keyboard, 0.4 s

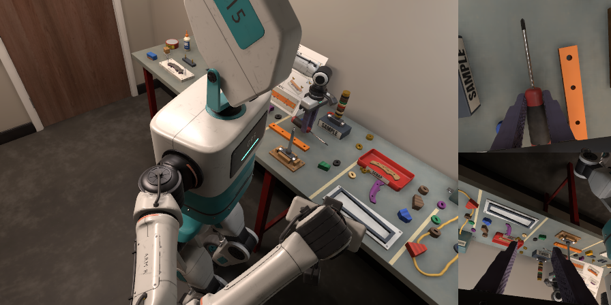R 243 568 398, 35 71 62, -87 0 49, 56. L 378 845 1042, -1 100 1, -78 0 -63, 27. Base. Camera 889, 3 70 72, 100 -5 0

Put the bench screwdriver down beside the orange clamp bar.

L> a1 f22 i1 j1 x27
